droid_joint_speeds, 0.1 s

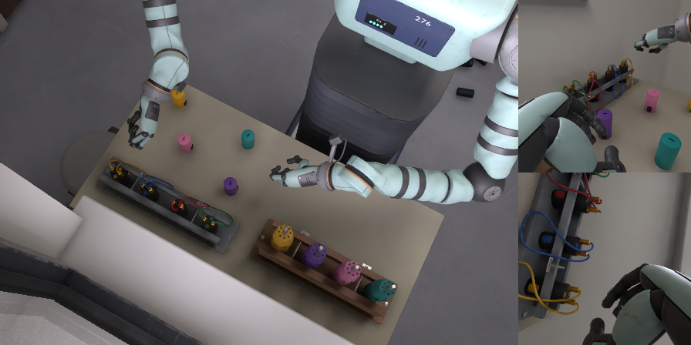R joints 47 90 -78 113 -7 -45 73, 509 -437 147, 56 -55 -62, 77 62 14, 8, tips 15 25 91, 15 54 92, 6 36 63. L joints 38 23 -48 105 66 -59 64, 390 -96 130, -35 -61 -71, -87 50 0, 8, tips 15 -25 90, 15 -54 91, 5 -36 62. Torso joints 266. Base. Camera 754 12 1312, -26 -12 -96, -48 88 2

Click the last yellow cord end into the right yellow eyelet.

[-0.07, 0.19, 0.04, 0.29, 0.03, -0.12, 0.05, 0.90, 0.000, 0.000, 0.000, 0.000, 0.000, 0.000, 0.000, 0.000, 0.000, -0.01, 0.00, 0.00, 0.01, -0.01, 0.00, 0.01, 0.89, 0.000, 0.000, 0.000, 0.000, 0.000, 0.000, 0.000, 0.000, 0.000, 0.000, 0.000, 0.000, 0.00]
